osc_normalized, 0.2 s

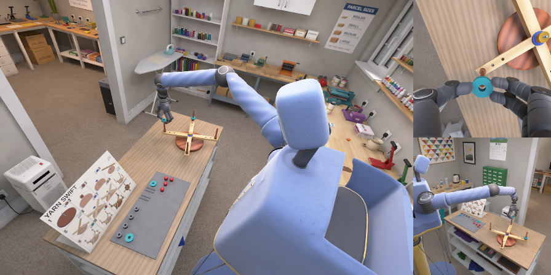R 997 -339 195, -1 -1 -100, -100 0 1, 32, tips 0 -29 159, 15 25 160, -15 25 160. Base. Camera 89 475 1093, 40 -65 -65, -78 -61 13

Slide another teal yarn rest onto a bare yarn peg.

[0.000, 0.001, -0.029, 0.000, 0.000, 0.000, 0.78, 0.000, 0.000, 0.000, 0.000, 0.000, 0.000, 0.000, 0.000, 0.000, 0.000, 0.000, 0.000]
